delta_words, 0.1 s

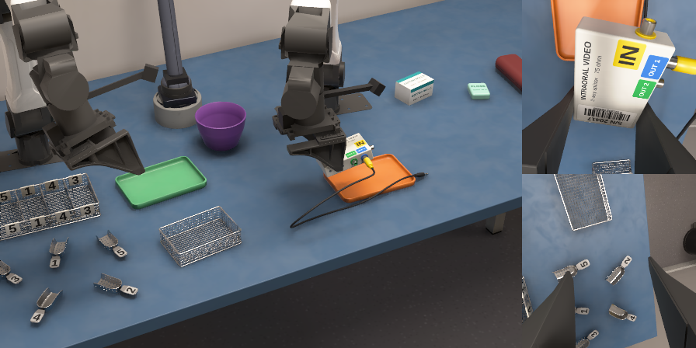R -210 778 1107, 36 92 -14, 44 -31 -84, 74. L 121 885 1269, 6 100 -2, 25 -4 -97, 60. Camera 1792, -1 59 81, 100 1 0

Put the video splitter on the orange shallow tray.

R left 1 up 1 near 1 tipaway 0 L right 25 down 11 away 18 tipnear 1 ccw 6 tipleft 8 close 10
